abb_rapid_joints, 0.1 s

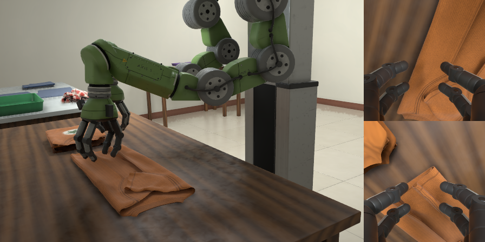R joints -2 -31 81 65 127 146 -32, 448 -164 865, 4 9 -99, -92 40 0, 46, tips 18 -31 147, 18 31 147, -18 31 147, -18 -31 147. L joints -13 -10 70 55 50 -140 96, 524 114 871, 10 4 -99, -85 -51 -11, 46, tips 18 31 147, 18 -31 146, -18 -31 147, -18 31 147. Torso joints 662. Base. Camera 592 994 1156, -32 -92 -24, -94 34 -5
T_ROB_R: MoveAbsJ [-1.5,-31.1,80.6,64.9,126.8,146.5,-31.6], vmax, fine, tool0;
T_ROB_R: g_MoveTo 45.7;
T_ROB_R: Set_thumb [18.5,-30.6,146.8];
T_ROB_R: Set_index [18.4,31.0,147.0];
T_ROB_R: Set_middle [-18.4,30.9,146.9];
T_ROB_R: Set_ring [-18.4,-30.6,146.8];
T_ROB_L: MoveAbsJ [-12.6,-10.4,69.9,54.7,50.0,-139.8,95.8], vmax, fine, tool0;
T_ROB_L: g_MoveTo 45.9;
T_ROB_L: Set_thumb [18.2,30.8,146.6];
T_ROB_L: Set_index [18.4,-31.1,146.5];
T_ROB_L: Set_middle [-18.4,-31.2,146.7];
T_ROB_L: Set_ring [-18.4,30.7,146.7];
Set_torso [662.0];
Set_base [0.0,0.0,0.0];

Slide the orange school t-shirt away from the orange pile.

T_ROB_R: MoveAbsJ [0.4,-30.9,80.0,65.1,126.3,149.6,-26.4], vmax, fine, tool0;
T_ROB_R: g_MoveTo 45.8;
T_ROB_R: Set_thumb [18.5,-30.7,146.7];
T_ROB_R: Set_index [18.4,31.1,146.9];
T_ROB_R: Set_middle [-18.4,31.0,146.9];
T_ROB_R: Set_ring [-18.4,-30.8,146.8];
T_ROB_L: MoveAbsJ [-16.1,-7.0,70.0,50.0,49.0,-138.8,104.5], vmax, fine, tool0;
T_ROB_L: g_MoveTo 46.3;
T_ROB_L: Set_thumb [18.2,30.8,146.5];
T_ROB_L: Set_index [18.4,-30.9,146.9];
T_ROB_L: Set_middle [-18.4,-31.0,147.1];
Set_base [0.0,0.1,0.0];
